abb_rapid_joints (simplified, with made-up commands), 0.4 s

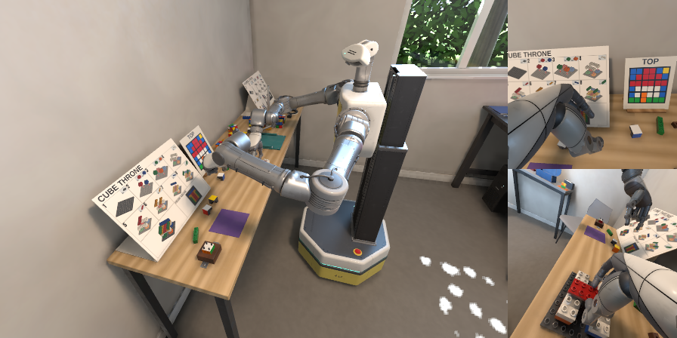R joints 71 23 -65 110 71 -62 22, 498 174 56, -14 3 -99, 21 98 0, 13, tips 16 31 122, 18 71 124, 7 48 68, -11 47 60. L joints 18 85 -7 99 -93 55 -135, 599 431 163, 16 -47 -87, -94 -34 1, 25, tips 14 -22 134, 16 -79 136, 7 -47 80, -11 -43 71. Torso joints 546. Base. Camera 167 1149 711, 29 -77 -56, -95 -30 -7
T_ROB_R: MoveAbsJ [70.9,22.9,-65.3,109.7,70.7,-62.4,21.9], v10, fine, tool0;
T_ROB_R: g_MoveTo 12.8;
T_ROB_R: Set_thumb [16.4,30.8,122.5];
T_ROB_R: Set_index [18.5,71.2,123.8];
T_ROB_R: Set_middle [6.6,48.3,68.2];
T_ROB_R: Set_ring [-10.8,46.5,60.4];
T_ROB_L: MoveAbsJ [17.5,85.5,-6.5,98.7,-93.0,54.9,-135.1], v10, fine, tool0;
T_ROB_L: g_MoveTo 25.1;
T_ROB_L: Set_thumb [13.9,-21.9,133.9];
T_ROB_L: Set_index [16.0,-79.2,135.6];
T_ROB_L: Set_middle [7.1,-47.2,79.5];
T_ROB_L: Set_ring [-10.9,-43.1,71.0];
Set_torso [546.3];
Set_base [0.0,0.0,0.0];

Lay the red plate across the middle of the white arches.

T_ROB_R: MoveAbsJ [70.9,22.8,-65.3,109.6,70.7,-62.5,21.9], v10, fine, tool0;
T_ROB_R: g_MoveTo 14.3;
T_ROB_R: Set_thumb [16.4,29.7,122.5];
T_ROB_R: Set_index [18.5,72.2,123.8];
T_ROB_R: Set_middle [6.6,48.3,68.1];
T_ROB_R: Set_ring [-10.8,46.4,60.9];
T_ROB_L: Set_thumb [13.8,-21.3,133.8];
T_ROB_L: Set_index [15.9,-78.9,135.6];
T_ROB_L: Set_middle [7.0,-47.5,79.3];
T_ROB_L: Set_ring [-10.9,-43.1,71.1];
Set_base [-0.1,0.2,0.0];
